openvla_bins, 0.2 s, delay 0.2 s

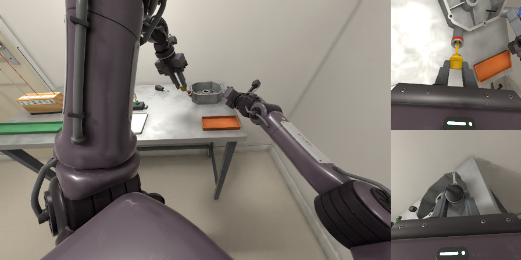R 154 -186 662, -23 -48 85, 81 40 44, 29. L -61 -192 568, 32 59 75, 89 8 -45, 23. Camera 387, 0 -72 -69

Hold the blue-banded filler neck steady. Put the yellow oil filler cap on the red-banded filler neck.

128 128 128 128 128 128 2 131 129 134 128 128 128 0
